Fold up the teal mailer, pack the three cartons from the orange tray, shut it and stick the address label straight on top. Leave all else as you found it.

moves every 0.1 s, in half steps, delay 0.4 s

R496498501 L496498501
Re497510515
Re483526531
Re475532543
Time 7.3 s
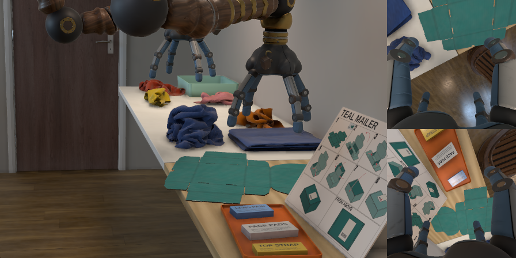C512 R550569612500600500454500589196t500390679i609500679m500609679r391500679e474505540 L494559747500600500546500411195t500610679i610500679m500390679r390500679e403521706

Re474532547
Re476530547
Re478528546
R498498500e480524546
Re484520545
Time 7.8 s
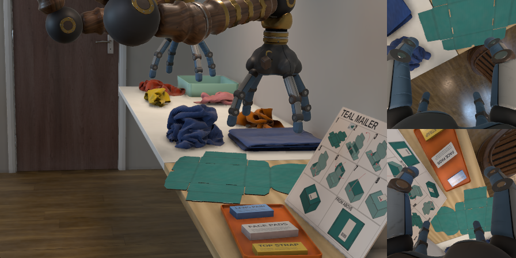C512 R550569612499600501454499589196t500390679i609500679m500609679r391500679e470510546 L494559747500600500546500411195t500610679i610500679m500390679r390500679e403521706

Re485518542
Re485516541
Re486512538
Re488510538
Re490510535
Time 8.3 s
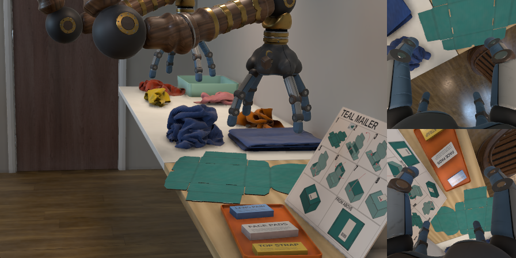C512 R550569612499600501454499589196t500390679i609500679m500609679r391500679e462518558 L494559747500600500546500411195t500610679i610500679m500390679r390500679e403521706

Re493508532
Re493506530
Re495504530
Re494504528
Re496502526
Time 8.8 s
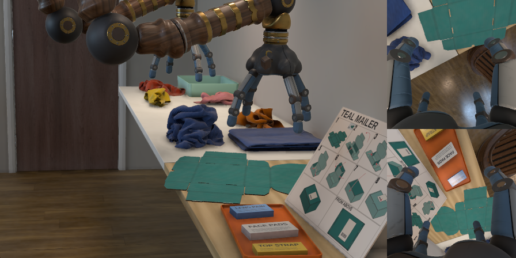C512 R550569612499600501454499589196t500390679i609500679m500609679r391500679e458522569 L494559747500600500546500411195t500610679i610500679m500390679r390500679e403521706

hold
hold
hold
hold
hold
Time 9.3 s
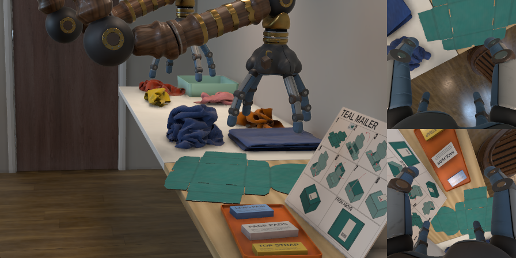C512 R550569612499600500454499589196t500390679i609500679m500609679r391500679e455524577 L494559747500600500546500411195t500610679i610500679m500390679r390500679e403521706

Re503500512
hold
Re501500514
R494498501t500503500i497500500m500497500r503500500 L498500499500504500500t500497500i497500500m500503500r503500500
R478504513500504498500t500509500i491500500m500491500r509500500 L501506494500516500500t500491500i491500500m500509500r509500500
R466508522501508498500t500512500i488500500m500488500r512500500 L504512489500530500500t500488500i488500500m500512500r512500500
R459510528501510498500t500510500i489500500m500489500r511500500 L503514487500536498500t500490500i489500500m500511500r511500500
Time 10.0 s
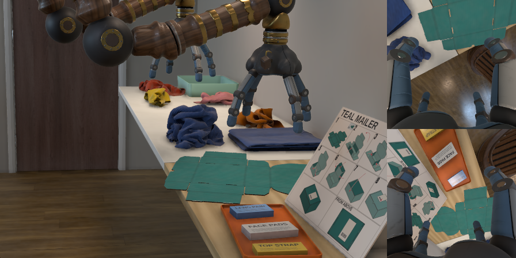C512 R550570612500600500454500589196t500390679i609500679m500609679r391500679e454524579 L494559747500600500546500411195t500610679i610500679m500390679r390500679e403521706

R461508526501510498500t500507500i489500500m500489500r511500500 L503514487500536498500t500493500i489500500m500511500r511500500
R461508526501508498500t500505500i489500500m500489500r511500500 L504514489500534500500t500495500i489500500m500511500r511500500
R461510528501508498500t500505500i489500500m500489500r511500500 L505514486500534500500t500495500i489500500m500511500r511500500
R461510528502510500500t500506500i489500500m500489500r511500500 L505514486500536500500t500494500i489500500m500511500r511500500
R461510526502510500500t500508500i489500500m500489500r511500500 L503514487500536500500t500492500i489500500m500511500r511500500
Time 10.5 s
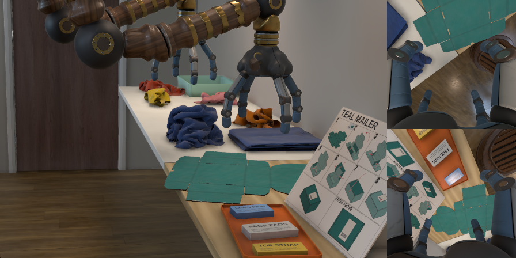C512 R544571616501600501459500591175t500403679i597500679m500597679r403500679e448526582 L495561744500600500528500404175t500598679i597500679m500403679r403500679e403521706

R461510526501508498500t500508500i489500500m500489500r511500500 L503512487500534500500t500492500i489500500m500511500r511500500
R461508526501508498500t500509500i489500500m500489500r511500500 L503512487500534498500t500491500i489500500m500511500r512500500
R461508526503510497500t500509500i489500500m500489500r511500500 L505514486500536498500t500491500i488500500m500512500r512500500
R463510525503510497500t500509500i488500500m500488500r512500500 L505514486500536500500t500491500i488500500m500512500r512500500
R461510526502508500500t500509500i488500500m500488500r512500500 L505512486500534500500t500491500i488500500m500512500r512500500
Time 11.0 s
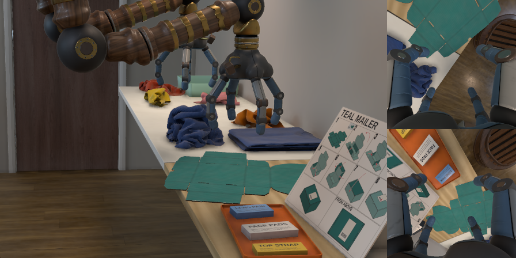C512 R534574624503600502467499594149t500412679i580500679m500580679r420500679e438529584 L497565741500600500493500400149t500588679i581500679m500419679r419500679e402522706

R461510526502508500500t500509500i488500500m500488500r512500500 L505512486500534500500t500491500i488500500m500512500r512500500
R463510525501510498500t500511500i494500500m500494500r506500500 L503514487500534500500t500489500i488500500m500512500r512500500
R463508525501510498500t500512500i494500500m500494500r506500500 L503514487500536498500t500488500i487500500m500513500r513500500
R461510526504508499500t500512500 L505514486500536498500t500488500i487500500m500513500r513500500
R461510526504508499500t500503499i494500499m500494499r506500499 L505512486500534500500t500487500i487500500m500513500r513500500
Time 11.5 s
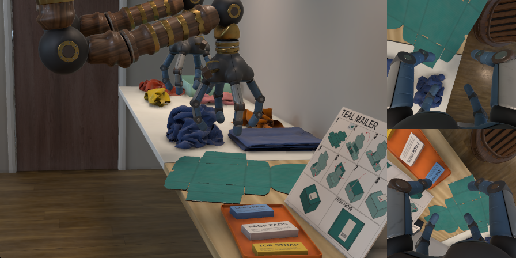C512 R524577631505600504475497597118t500426679i563500679m500563679r437500679e427530586 L499569737500600500460500408117t500574679i563500679m500437679r437500679e402522706

R463510525501508498500t500510497i483500495m500483495r517500495 L505512486500534500500t500487500i487500500m500513500r513500500
R463510525501508498500t500501500i499500500m500499500r501500500 L505512486500534500500t500487500i487500500m500513500r513500500
R461510526504510499500t500508499i493500498m500493498r507500498 L503514487500536500500t500487500i492500500m500508500r507500500
R461510526504510499500t500500501i509500502m500508502r492500502 L503514485500536500500t500487499i493500499m500506499r506500499
R461508526501508498500i506500501m500506501r494500501 L505512485500534498500t500487499m500504499r504500499
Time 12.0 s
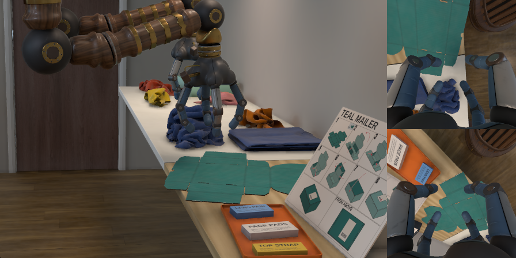C512 R514580639507600506484495599092t500442679i554500679m500554679r446500679e418531588 L501574734500600500431500427081t500556679i545500679m500455679r456500679e401522706

R463508525501508498500t500498501 L505512486500534498500t500497498i492500497m500508497r508500497
R463510525504510499500 L505514486500536500500t500492496i482500493m500518493r518500493
R461510526504510499500 L505514486500536500500t500497501i500500501m500500501r500500501
R461510526501508498500 L505512486500534500500t500494499i495500498m500505498r505500498
R462510523501508498500 L505512486500534500500t500504503i509500504m500491504r491500504
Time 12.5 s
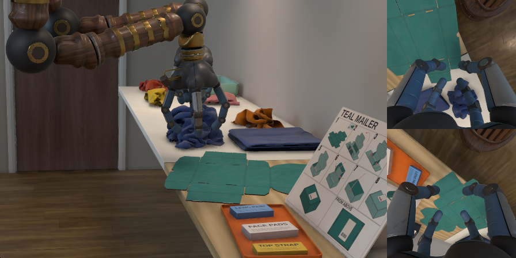C512 R504583646510599507493494600084t500447678i551500678m500550678r450500678e409530588 L502578730500600500411500455047t500534679i531500679m500468679r468500679e401522706

R462510523504510499500 L505512486500536498500t500501500i503500501m500498501r498500501
R461510526504510499500 L503514485500536498500t500501501i506500502m500494502r494500502
R461510526504508499500 L503514487500534500500m500497501r497500501
R463510525504508499500 L505512486500534500500
R463510525504508499500 L507512484500536500500t500500501
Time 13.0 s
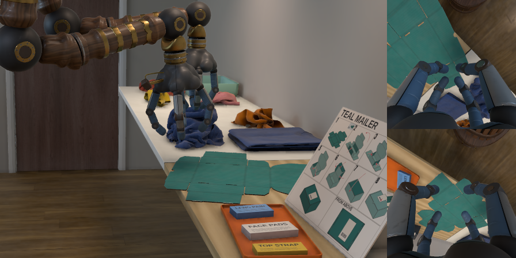C512 R494586654512599508502492600087t500446679i553500679m500553679r447500679e401530588 L504582726500600500401500488032t500528677i523500676m500476676r476500676e402521706

R464508523502508500500e493500489 L505512486500532500500
R480504511e504502489 L502506491500518498500
R494500501
hold
hold
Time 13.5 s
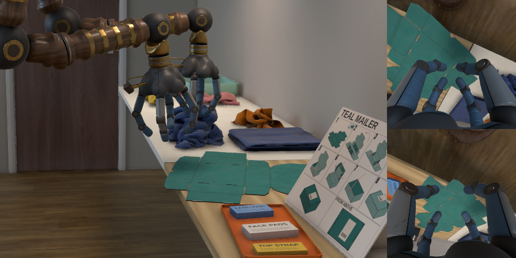C512 R484589662513599510510488599087t500446679i553500679m500553679r447500679e394529588 L506586723500600500403500523039t500530679i529500678m500471679r471500679e403521707

hold
hold
L498496499
R498498499 L496496499
hold
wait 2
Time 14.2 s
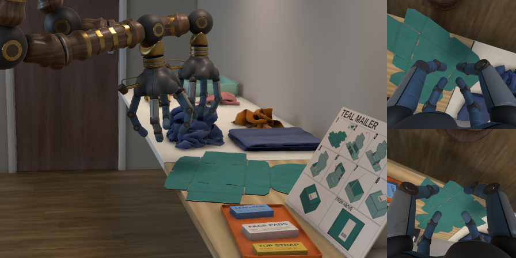C512 R482590663514599510512488599087t500446679i553500679m500553679r447500679e394529587 L506587722500600500405501530039t500530679i529500678m500471679r471500679e403521707

B501502498
B502509492
B504517485
B507526477
R495498505500500498500 B510533471
B512540464
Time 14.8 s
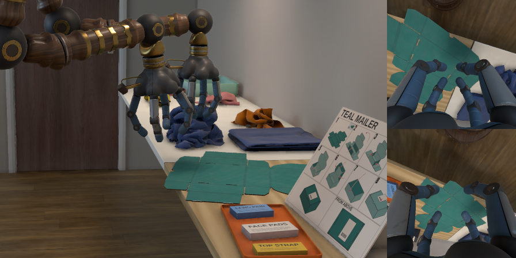C512 R482590663514599510512488599087t500446679i553500679m500553679r447500679e394529587 L506587721500600500405501530039t500530679i529500678m500471679r471500679e403521707

B513546459
B515552454
B517555450
B518558447
B518560446
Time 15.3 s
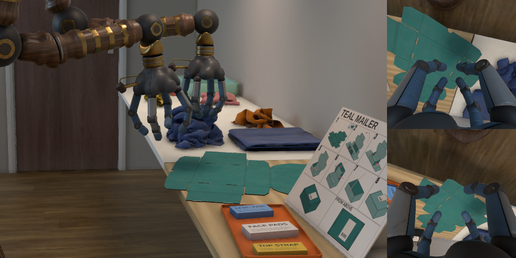C512 R482590668515598509522488597087t500446679i553500679m500553679r447500679e387529600 L512587724500600500408501539039t500530679i529500678m500471679r471500679e407521719

B519560446
B519560446
B518559447
B517556449
B516551453
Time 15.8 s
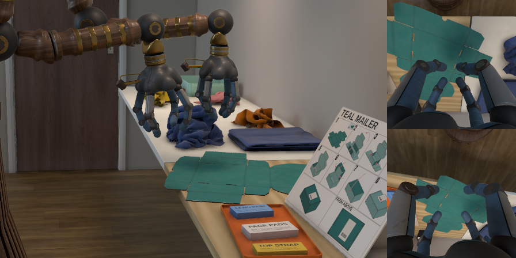C512 R483590678517598506540488591087t500446679i553500679m500553679r447500679e377529630 L524587727500600500417500557039t500530679i529500678m500471679r471500679e420521742

B514547458
B511541463
B509534468
B508527475
B506519483
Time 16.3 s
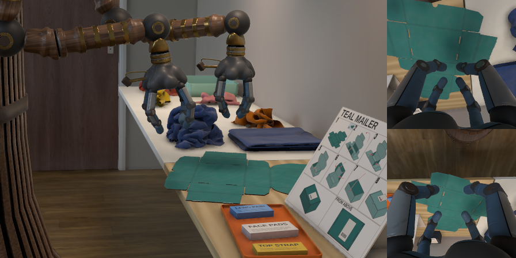C512 R487590688517598502557488581087t500446679i553500679m500553679r447500679e373529662 L536587728500600499430501572039t500530679i529500678m500471679r471500679e438521763

B503511491
hold
hold
hold
hold
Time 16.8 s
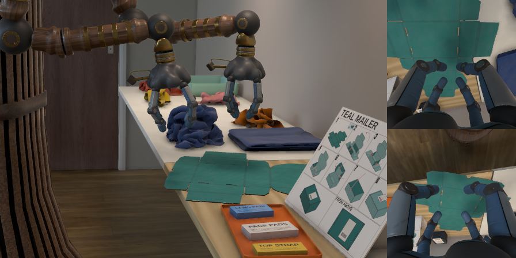C512 R490590692518598500566488574087t500446679i553500679m500553679r447500679e374529679 L543587726500600499439501579039t500530679i529500678m500471679r471500679e450521773

hold
R500500502
hold
hold
hold
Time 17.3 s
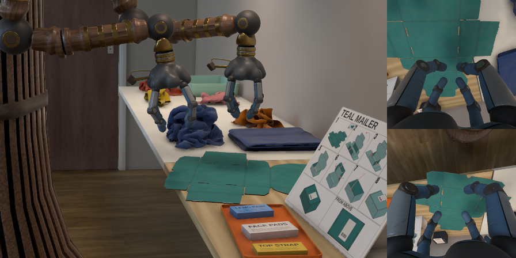C512 R490590692518598500566488574087t500446679i553500679m500553679r447500679e374529680 L543587726500600500439500579039t500530679i529500678m500471679r471500679e450521773

hold
R498506499e505508497 L498504500e504504499
R498518500e505520497 L498518500e504516499
R498532500e506534499 L498532500e504530499
R498544500e504540499 L498544500e504538499
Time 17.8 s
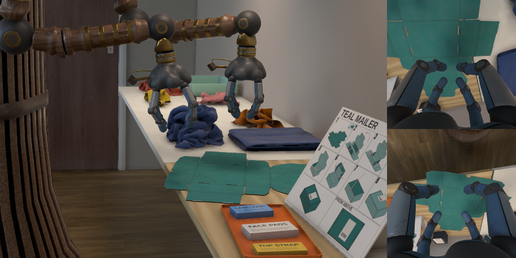C512 R490590692518598500566488574087t500446679i553500679m500553679r447500679e374529680 L544587726500600499439501579039t500530679i529500678m500471679r471500679e450521773

R498550500e504542499 L498550500e504540499
R498544500e504542499 L498544499e504538499
R498538499e503542497 L498538499e504538499
R498536499e505542497 L498536500e504538499
R498538500e506542499 L498536500e504538499
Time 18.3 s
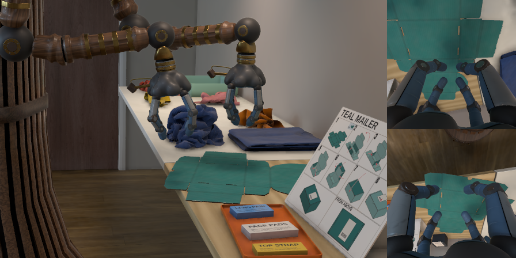C512 R490597692518598500566488574087t500446679i553500679m500553679r447500679e374535680 L544594726500600499439500579039t500530679i529500678m500471679r471500679e450527773

R498540500e506542499 L498538500e504538499
R498538500e504542499 L498538500e504538499
R498534500e506542499 L498534500e504538499
R498524500e505540497 L498524500e506536499
Re505524497 Le506520499
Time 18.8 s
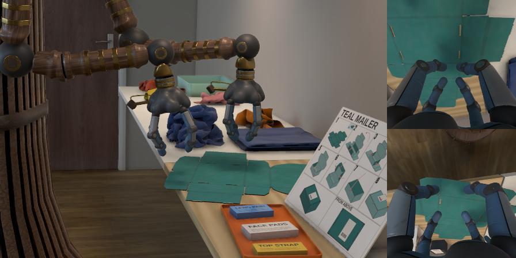C512 R490609692518598500566488574087t500446679i553500679m500553679r447500679e374546680 L544606726500600499439500579039t500530679i529500678m500471679r471500679e450539773

hold
hold
hold
hold
hold
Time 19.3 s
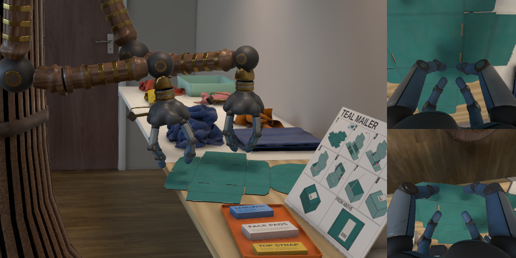C512 R490617692518598500566488574087t500446679i553500679m500553679r447500679e374556680 L544614726500600499439500579039t500530679i529500678m500471679r471500679e450549773

hold
R498500499e507502486
Re508504480
hold
R498500500e507502484 L498500499
R495512503500498492500e482498486 L499518486
R489528505502494481500e449492500 L499542469
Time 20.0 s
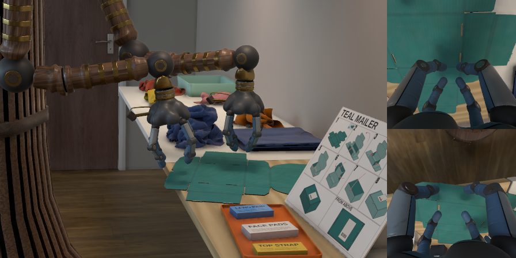C512 R490617692518598500566488574087t500446679i553500679m500553679r447500679e374556679 L544614726500600499439501579039t500530679i529500678m500471679r471500679e450548773

R482538504505492476500 L497556462500498500500
R481538505504492474500 L497556460
R481538505502492473500e432482499 L498544472
R482538504502492473500e439482494 L499526488
R486526503502494481500e459486499 L498518499500500498500
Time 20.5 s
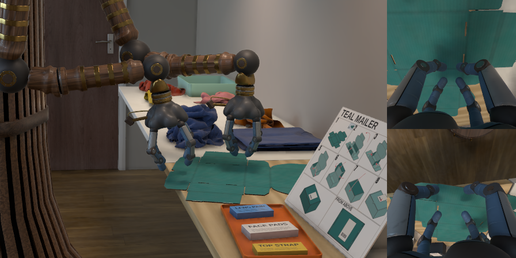C512 R489620693524597501564483575087t500446679i553500679m500553679r447500679e369555676 L544619723500600500439500579039t500530679i529500678m500471679r471500679e451548772

R492510502 L498518500
L498520500
hold
hold
L496520501i501500501m500499501r499500501
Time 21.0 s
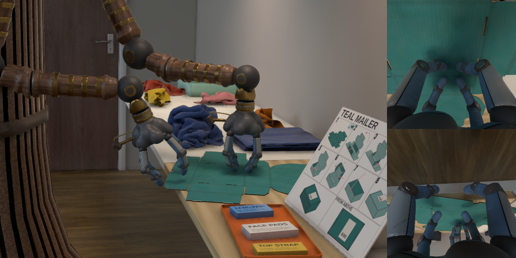C512 R486629694544590506553469579087t500446679i553500679m500553679r447500679e353551677 L544628717500600500438500579039t500530679i529500678m500471679r471500679e454546769

Rt500501500i499500500m500499500r501500500
R506502501t500507500i494500500m500494500r506500500 L496516501i501499501m500498501
R514508499501498498500t500512500i489500500m500489500r511500500 L496510501
R524508496t500512500i489500500m500489500r511500500 Lt500499500r498499501
R530504497500500500500t500512500i488500500m500488500r512500500 L496510501i502499501
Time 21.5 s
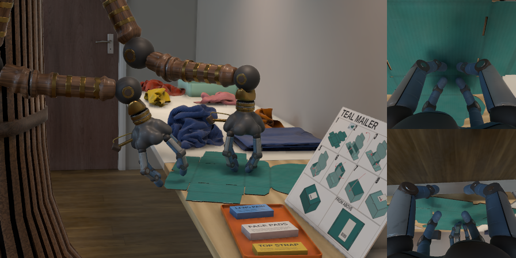C512 R486630694545589506553468579087t500446679i553500679m500553679r447500679e353551677 L544628717500600501438499579039t500530679i529501678m500471678r471501678e455546768

R524494496t500499500i488500500m500488500r512500500 Lm500498501
R510484498i488500500m500489500r512500500
R502480501500504500500t500510496i493500497m500494497r506500497
R502474501500512500500t500521493i481502490m500485491r515500491
R504472501498520500500t500527489i471503483m500476485r523500485 Li503501501m501498501
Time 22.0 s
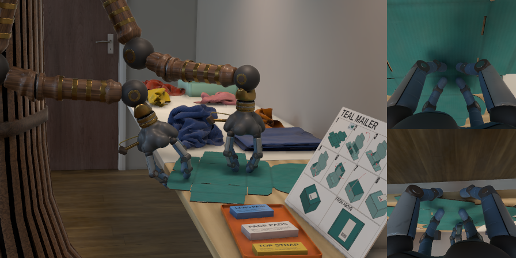C512 R491631693545589507552468579063t500457680i540500679m500540678r460500679e357552676 L544628717500600500438500579039t500529679i529499678m500471679r470500679e455546769

R511472502498526500500t500521490i473504485r521500488e517504492 Lt500502501i504502502m501499501
R511478504499526504500t500516493i483501491m501485493r514500493e525508486 Lm500501500r501500500
R511480502499524506500t500510496i486502493m502493498r508498498 Li504503502
R518472500500516508500t500508498i487504494m502495500 Lt500503501m500501499
R531460499500506510500 Lt500503501i505503502
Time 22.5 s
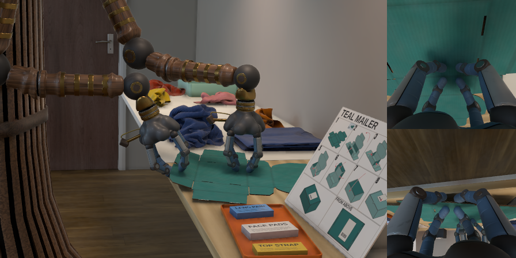C512 R492626693545589502561468573025t500474673i521498671m499519669r483501669e358552677 L544628717500600500438500579039t500528678i528498678m500469679r469500679e454546769

R538458497500502510500t500506498i487505494m501494498r509497496 Lt500503502
R546462495t500503500i491505497m501496500r507498497 Lt500504502i506504503
R550470494501500494500t500499502i497505501m500499501r502498501
R552476494499500480500t500496503i503505503m500505504r496500503 Lt500505503i506505503
R550484494498500474500t500495503i506504504m500509505r493500504 L490512502
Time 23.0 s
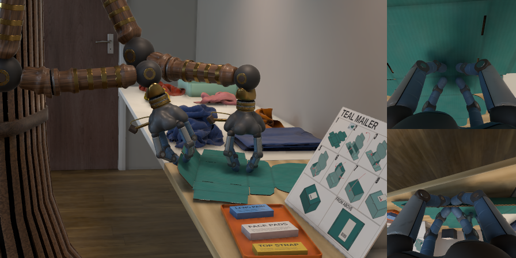C512 R498618693539592496573472563009t500484671i514497669m500512668r487501669e367555675 L544628717500600500438500579038t500528678i528498678m500470679r470500679e455546769

R549494497498500474500t500494503i508506504m500510505r491500504 Li507505503
R543502498497500478500t500494503i507506504m500509504r492499504 Lt500506503i507504503
R533508499498500482500t500492504i511504505m500511505r489500505 Lr500501500
R522516499499500488500i511505505
R510516500i512506504m500505502 Lt500505502
